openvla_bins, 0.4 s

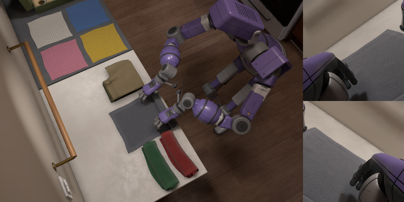R -15 -14 1745, -13 53 84, -88 34 -34, 43, tips 15 18 124, 21 75 125, 4 76 126, -12 76 121. L 58 114 1682, -16 48 86, 88 -33 35, 42, tips 15 -18 124, 21 -75 125, 4 -76 125, -13 -76 121. Base. Camera 2415, 0 -44 -90

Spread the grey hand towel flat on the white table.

141 122 131 130 131 127 113 128 128 128 128 128 128 128 128 128 128 128 128 142 121 131 131 131 126 114 128 128 128 128 128 128 128 128 128 128 128 128 128 128 128
